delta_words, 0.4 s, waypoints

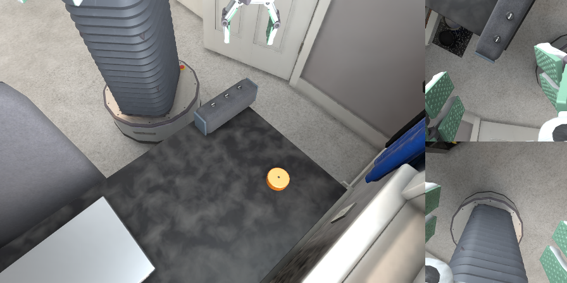R -353 292 547, 0 100 0, -100 0 9, 112. L 83 359 514, 0 100 -1, -100 0 7, 88. Camera 981, -1 86 51, 100 1 0

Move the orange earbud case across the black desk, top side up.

R near 1 tipaway 0 L right 39 down 75 near 131 tipnear 10 ccw 7 open 1
